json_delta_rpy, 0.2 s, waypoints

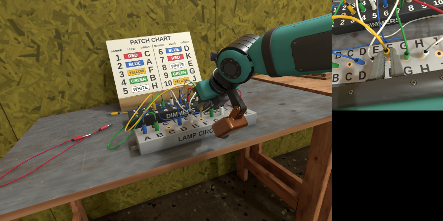R 425 -20 105, 73 -13 -67, -17 -99 0, 12. Camera 4 355 312, 81 -46 -36, -53 -84 -11

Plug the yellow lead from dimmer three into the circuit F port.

{"arm": {"position": {"x": 1.2, "y": -0.5, "z": -5.5}, "grip": 0.00}}
